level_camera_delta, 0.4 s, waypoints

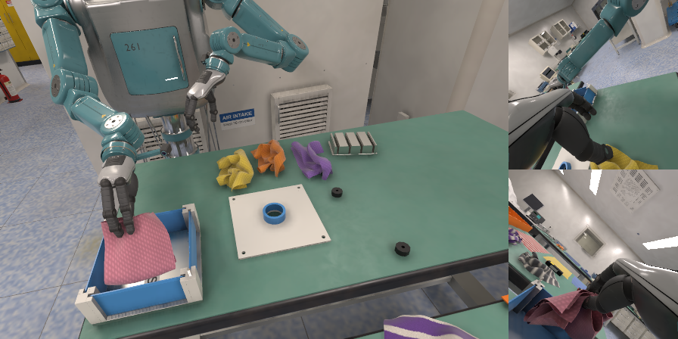R -253 348 346, 12 77 -62, 15 -63 -76, 0, tips 15 37 126, 23 51 126, 4 50 127. L -168 332 719, -5 100 -7, 56 9 83, 63, tips 15 -8 124, 21 -85 125, 4 -86 125. Base. Camera 503, -5 57 82, 100 8 0

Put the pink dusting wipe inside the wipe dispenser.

R499543505502500500500t502524491i497488495m501490495 L500500500500500500499t500500500i500500500m500500500
